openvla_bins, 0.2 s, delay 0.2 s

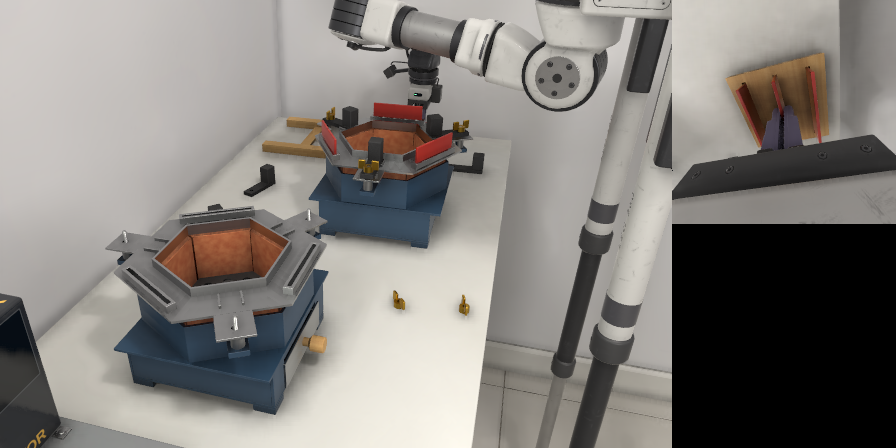R 202 -226 1508, 0 87 50, 29 -48 83, 4. Base. Camera 1369, 0 -87 -50

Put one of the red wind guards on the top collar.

128 122 124 128 128 128 0 128 128 128
